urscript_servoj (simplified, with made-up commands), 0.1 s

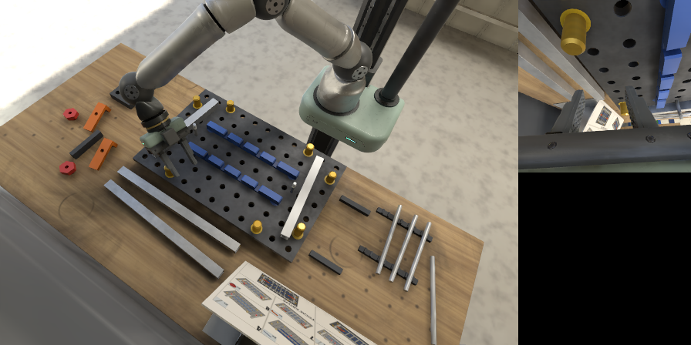R joints 41 46 6 77 34 75 53, 577 -233 111, 18 62 -76, -97 25 -3, 48. Torso joints 520. Base. Camera 838 110 807, -45 -21 -87, -52 85 7
servoj([0.7105, 0.8051, 0.1114, 1.3499, 0.5997, 1.3110, 0.9314])
rq_move(143)
set_torso([0.520])
set_base([0.000, 0.000, 0.0000])

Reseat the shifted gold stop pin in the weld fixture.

servoj([0.6261, 0.6935, 0.1134, 1.5124, 0.5591, 1.1696, 0.9598])
set_base([0.000, 0.000, -0.0002])
